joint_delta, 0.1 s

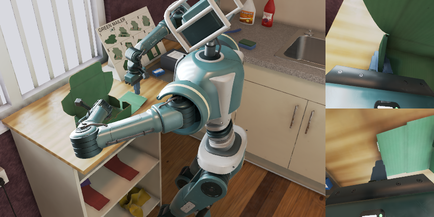R joints 105 40 -120 108 -85 70 -103, 428 -181 926, -1 -5 -100, 21 98 -5, 0. L joints 85 49 -106 116 -145 56 -104, 520 159 926, 66 -14 -74, -21 -98 0, 9. Torso joints 416. Base. Camera -248 1047 1832, 33 -74 -59, -92 -40 -1

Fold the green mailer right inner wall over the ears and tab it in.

R514491515495521516499501 L482497497490469489517499 B500500500
